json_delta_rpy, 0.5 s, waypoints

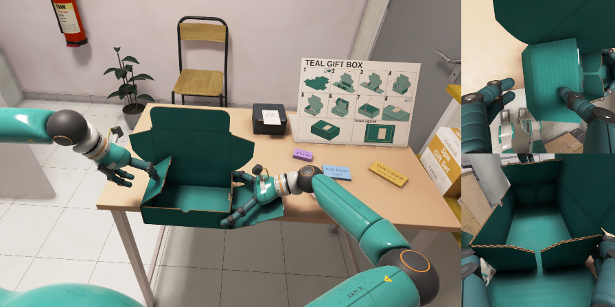R 524 -131 43, -11 90 -41, 99 11 -3, 126, tips 0 -87 137, 12 85 140, -12 84 140. L 482 90 112, 33 -36 -87, -1 -92 38, 69, tips 0 42 145, 12 -44 147, -12 -44 147. Base. Camera 6 -220 667, 74 12 -66, 19 -98 4

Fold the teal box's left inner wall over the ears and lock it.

{"right": {"position": {"x": -0.2, "y": 0.7, "z": -0.2}, "rotation": {"roll": 0.0, "pitch": 0.0, "yaw": 0.2}, "thumb": {"thumb_x": 0.0, "thumb_y": -0.6, "thumb_z": -0.1}, "index": {"index_x": 0.0, "index_y": 2.1, "index_z": -1.1}, "middle": {"middle_x": 0.0, "middle_y": 3.0, "middle_z": -2.3}}, "left": {"position": {"x": 2.0, "y": -23.8, "z": -39.2}, "rotation": {"roll": 13.3, "pitch": -0.1, "yaw": 1.8}, "grip": 0.34, "thumb": {"thumb_x": 0.0, "thumb_y": -17.1, "thumb_z": -2.2}, "index": {"index_x": 0.0, "index_y": 13.2, "index_z": -1.5}, "middle": {"middle_x": 0.0, "middle_y": 13.2, "middle_z": -1.5}}, "base": {"forward": 0.0, "left": 0.1, "turn_left": 0.0}}
